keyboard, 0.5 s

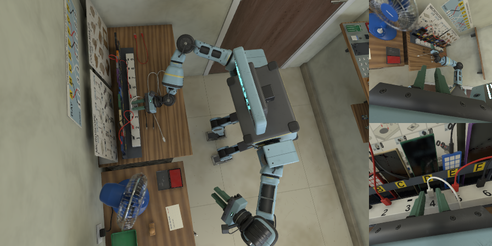R -130 1375 497, -95 29 -12, -12 -1 99, 27. L 242 1005 13, -55 53 65, 20 -67 72, 22. Base. Camera 1436, 11 95 28, 99 -11 0

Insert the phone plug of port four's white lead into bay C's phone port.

R> d90 r29 s8 k4 e8 l9
